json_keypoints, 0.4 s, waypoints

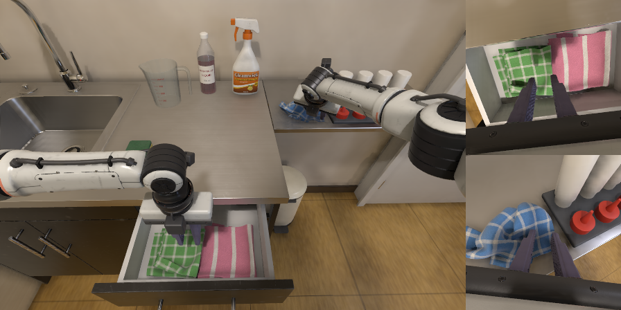R 784 -298 929, 57 -36 -74, -54 -84 -1, 30. L 364 105 862, 0 0 -100, 0 -100 0, 28. Base. Head 0 46. Camera 149 1 1371, 70 0 -72, 0 -100 0
{"right": {"points": [715.2, -254.7, 1017.3, 797.2, -276.8, 928.9, 770.4, -318.8, 928.6]}, "left": {"points": [364.3, 104.9, 981.9, 364.5, 81.2, 861.7, 364.3, 129.6, 862.0]}, "base": [0.0, 0.0, 0.000], "head": [0.001, 0.801]}

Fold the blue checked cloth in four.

{"right": {"points": [714.5, -255.1, 1010.9, 794.6, -279.1, 921.8, 769.9, -317.8, 921.9]}, "left": {"points": [366.0, 104.7, 980.9, 364.9, 80.5, 860.9, 365.1, 129.0, 860.9]}, "base": [0.2, 0.0, 0.000], "head": [0.001, 0.799]}
